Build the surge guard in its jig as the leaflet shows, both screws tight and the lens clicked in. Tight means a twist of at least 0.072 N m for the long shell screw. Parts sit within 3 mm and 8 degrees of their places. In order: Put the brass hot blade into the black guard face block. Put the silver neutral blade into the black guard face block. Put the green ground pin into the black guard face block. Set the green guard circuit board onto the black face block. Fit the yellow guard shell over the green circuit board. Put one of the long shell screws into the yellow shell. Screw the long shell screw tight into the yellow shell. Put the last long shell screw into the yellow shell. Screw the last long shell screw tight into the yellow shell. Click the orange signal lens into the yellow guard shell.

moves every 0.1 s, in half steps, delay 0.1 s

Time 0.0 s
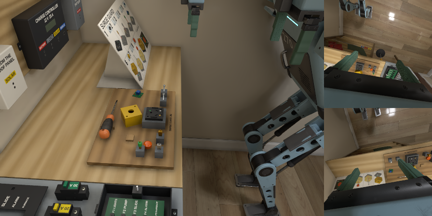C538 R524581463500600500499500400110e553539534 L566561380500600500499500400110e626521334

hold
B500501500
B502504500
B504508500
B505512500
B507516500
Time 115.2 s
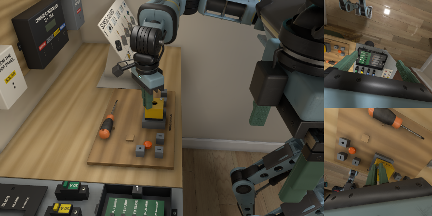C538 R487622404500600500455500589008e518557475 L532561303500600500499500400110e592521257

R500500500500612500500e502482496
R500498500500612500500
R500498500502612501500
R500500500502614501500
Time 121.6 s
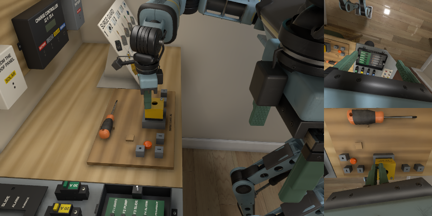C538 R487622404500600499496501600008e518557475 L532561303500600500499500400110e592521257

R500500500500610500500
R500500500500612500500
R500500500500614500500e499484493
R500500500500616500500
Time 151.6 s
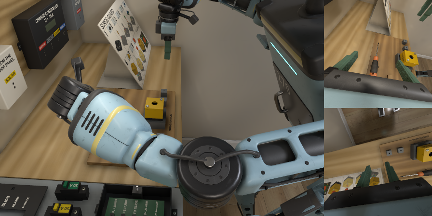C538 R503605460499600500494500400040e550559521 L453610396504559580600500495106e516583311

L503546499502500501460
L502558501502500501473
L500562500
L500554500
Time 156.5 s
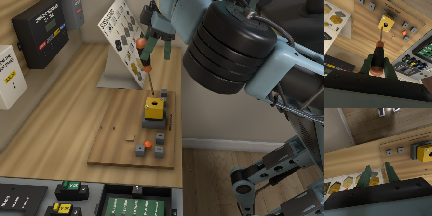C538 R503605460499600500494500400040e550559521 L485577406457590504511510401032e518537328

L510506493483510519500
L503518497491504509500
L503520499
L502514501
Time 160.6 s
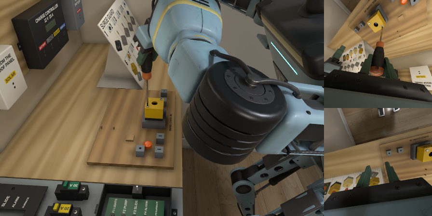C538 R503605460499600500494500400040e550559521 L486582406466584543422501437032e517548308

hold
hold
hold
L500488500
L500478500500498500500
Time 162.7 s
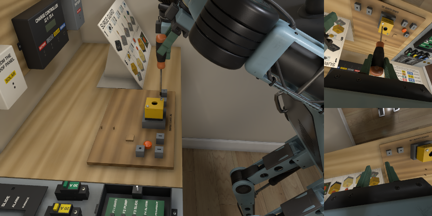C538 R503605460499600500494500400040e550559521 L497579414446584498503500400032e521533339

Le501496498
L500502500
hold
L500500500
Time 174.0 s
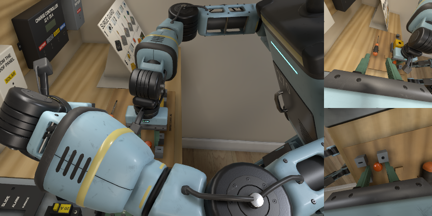C538 R488639379500600501400500505040e514571450 L452591360504559581600499495046e521574291

hold
R500498500500500500460
hold
hold
hold
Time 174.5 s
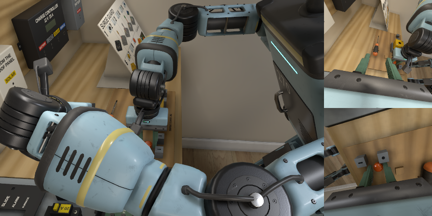C538 R488639379500600501400500505025e514571450 L452591360504559581600499495046e521574291

hold
R498490499
R498480499
R500468500
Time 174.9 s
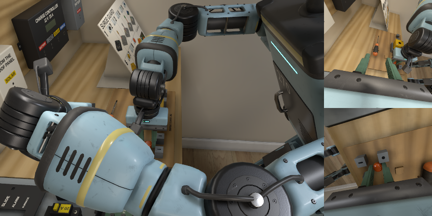C538 R488639379500600501400500505024e514571450 L452591360504559581600499495046e521574291

R501458503
R501448507
R502442514
R503438532
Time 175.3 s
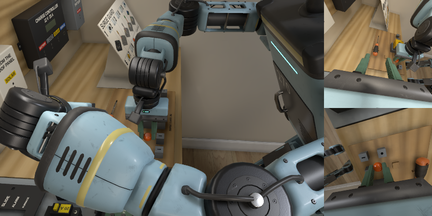C538 R488629380500600501400500505024e514566452 L452591360504559581600499495046e521574291

R507440552
R510448566
R510460575
R510474579500502500500
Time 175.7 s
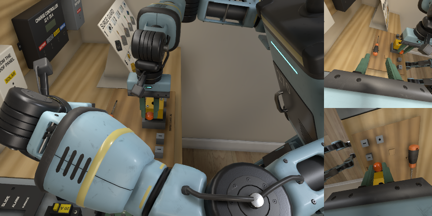C538 R490617390499600501400499505024e515559463 L452591360504559581600499495046e521574291

R510488579e520488577
R511504564e517494558
R507516543501500498500 L500500500
R504520521
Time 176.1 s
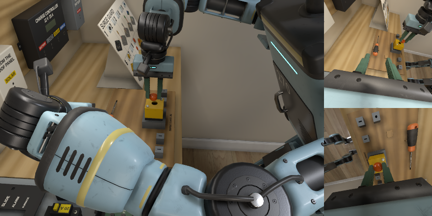C538 R492614407499600500400499506024e519556479 L452591360504559581600499495046e521574291

R501522507
R500516500
R498508499
hold
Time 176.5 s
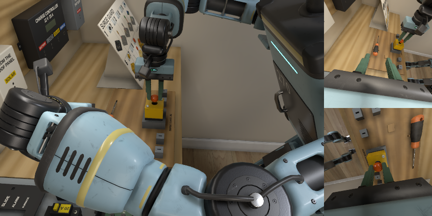C538 R492618409500600501400500506024e520559481 L452591360504559581600499495046e521574291

R500502500
hold
hold
hold
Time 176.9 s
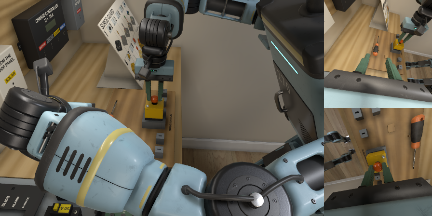C538 R492618409500600501400500506024e519559481 L452591360504559581600499495046e521574291

R500502500
R502506501497502501500
R503508499
R501506498
R500508500
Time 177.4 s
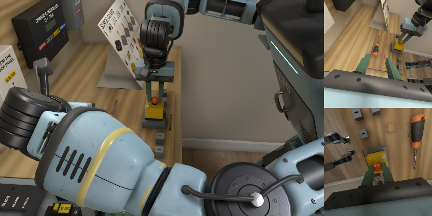C538 R492619409499600500400499507024e520559482 L452591360504559581600499495046e521574291

R500510500
R500510500
R500510500
R500512500
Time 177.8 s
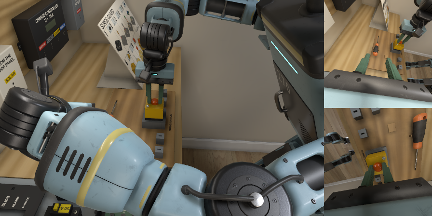C538 R492621409499600500400499507024e520560482 L452591360504559581600499495046e521574291

R500516500
R500522500
R500526500
R500530500
R502534501
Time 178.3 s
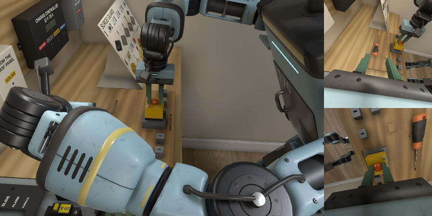C538 R492621409499600500400499507024e520561482 L452591360504559581600500495046e521574291

R502538501
R502544501
R498502499
R500500500
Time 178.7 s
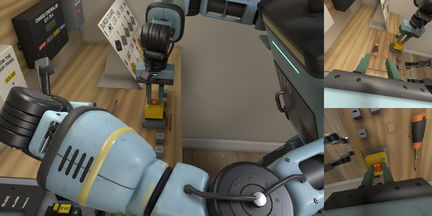C538 R492622409498600499400498507024e520561482 L453591360504559581600500495046e521574291

hold
hold
hold
hold
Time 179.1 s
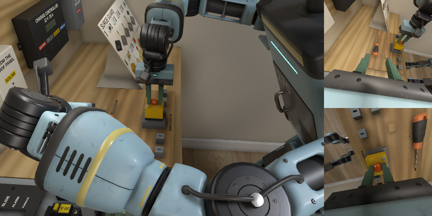C538 R492622409499600499400499507024e520561482 L452591360504559581600499495046e521574291

R502500501501500498512
L500502500
hold
hold
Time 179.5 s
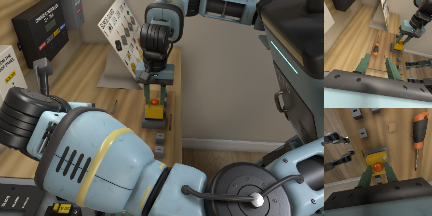C538 R493622409500600500400500507036e520561482 L452591360504559581600499495046e521574291

R500490500
R500472500
R500456504
R504448515
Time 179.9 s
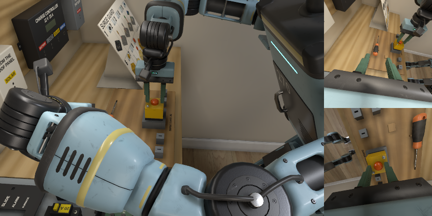C538 R493619409500600500400500507036e520560482 L452591360504559581600499495046e521574291

R508444530
R513444550
R518446561
R520450568
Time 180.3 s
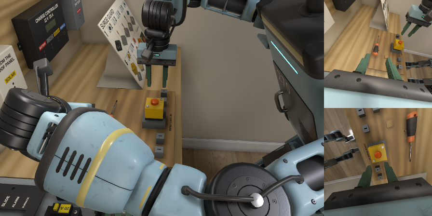C538 R494607416499600500400499507036e523554488 L452591360504559581600499495046e521574291

R519456570e542480563
R520460573e543484559
R520466568e543488555
R516478556
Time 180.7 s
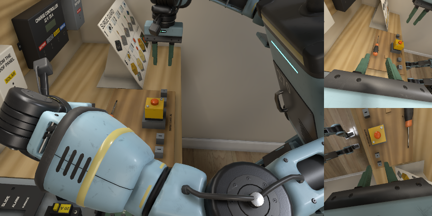C538 R499596432499600500400499507036e532550501 L452591360504559581600499495046e521573291

R511486540
R507492523
R503496512
hold
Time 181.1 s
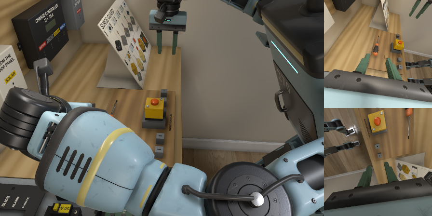C538 R502593441499600500400499507036e538550508 L452591360504559581600499495046e521573291

hold
hold
hold
hold
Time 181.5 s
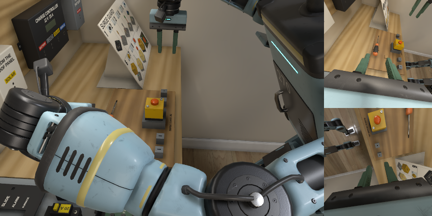C538 R502593442500600500400500507036e538550509 L452591360504559581600499495046e521573291

hold
hold
hold
hold
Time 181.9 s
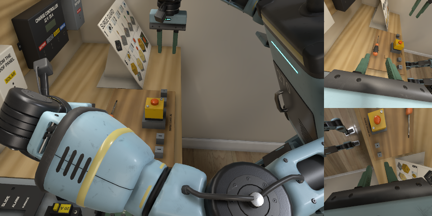C538 R502593442500600500400500507036e538550509 L452591360504559581600499495046e521573291

done
